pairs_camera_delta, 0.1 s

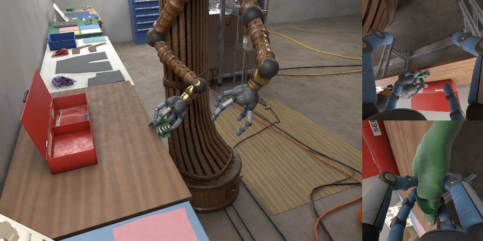R -113 24 1351, -72 70 1, 67 69 -28, 27, tips 0 -24 177, 21 4 176, 6 23 177, -20 -3 175. L 212 -12 1220, -48 70 53, 46 72 -52, 160, tips 0 89 179, 90 0 179, 0 -90 179, -90 0 179. Base. Camera 1599, -3 -86 -51

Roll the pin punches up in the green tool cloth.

R: position x=-3 y=-9 z=-6 rotation rx=-0.6 ry=+0.2 rz=-0.2 grip=-14 thumb thumb_x=+0 thumb_y=+3 thumb_z=-1 index index_x=-4 index_y=-4 index_z=-1 middle middle_x=-6 middle_y=-6 middle_z=-2 ring ring_x=+3 ring_y=+3 ring_z=-1 | L: position x=+0 y=+0 z=+0 grip=-1 thumb thumb_x=+0 thumb_y=+0 thumb_z=+0 index index_x=+1 index_y=+0 index_z=-1 middle middle_x=+0 middle_y=+0 middle_z=+0 ring ring_x=+0 ring_y=+0 ring_z=-1 | base forward=+0 left=+0 turn_left=+0.0
